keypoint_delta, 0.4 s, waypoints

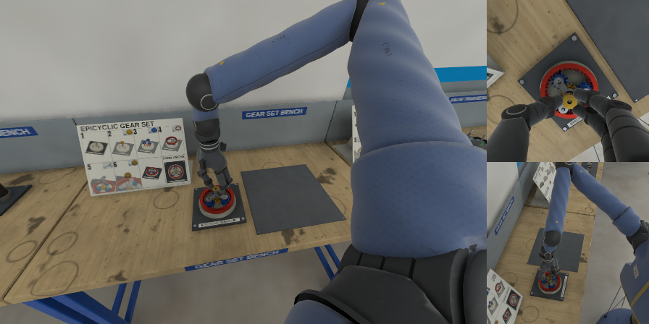R -108 491 492, 0 100 0, 86 0 -52, 17, tips 0 -20 176, 15 19 178, -15 19 178. Head -33 37. Camera 588, 0 60 80, 100 0 0

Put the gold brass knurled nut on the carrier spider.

R501501501526501502475501498t500508497i500493498m500494498
